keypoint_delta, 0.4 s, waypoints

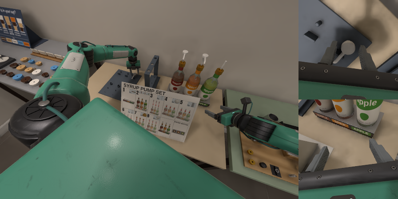R 364 518 297, -22 63 75, 96 0 28, 90. L -129 646 742, 1 100 0, 99 -1 10, 48. Base. Head 35 54. Camera 689, 0 82 58, 100 0 0

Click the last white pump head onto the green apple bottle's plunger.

R500500500500500500500500500 L500504500500500500500499500 B500500500
